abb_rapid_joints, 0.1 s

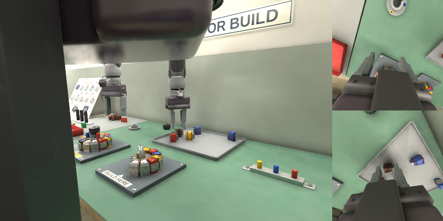R joints -3 76 14 56 0 35 -17, 557 -166 55, 0 0 -100, 34 -94 0, 36. L joints -10 65 20 54 0 41 -9, 562 106 110, 0 0 -100, -32 -95 0, 71. Torso joints 852. Base. Camera -258 -197 259, 98 10 -17, 9 -100 -2
T_ROB_R: MoveAbsJ [-2.6,75.6,13.6,55.9,0.1,35.0,-17.1], vmax, fine, tool0;
T_ROB_R: g_MoveTo 36.3;
T_ROB_L: MoveAbsJ [-9.5,65.3,20.4,53.8,-0.3,40.7,-8.9], vmax, fine, tool0;
T_ROB_L: g_MoveTo 71.2;
Set_torso [851.9];
Set_base [0.0,0.0,0.0];

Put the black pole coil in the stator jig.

T_ROB_R: MoveAbsJ [-2.7,76.5,13.4,55.2,0.1,35.1,-16.5], vmax, fine, tool0;
